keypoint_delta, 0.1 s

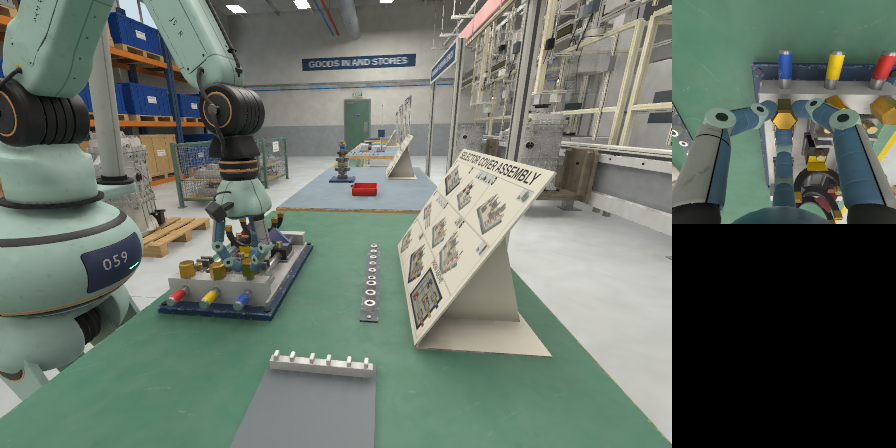R -158 225 510, 0 100 0, -80 0 61, 18, tips 0 -16 146, 15 9 146, -15 9 146. Base. Camera 1120, 0 29 96, 100 2 0

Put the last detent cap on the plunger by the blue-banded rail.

R500504500488500509512500491t500516492i478487486m520489488 B500500500
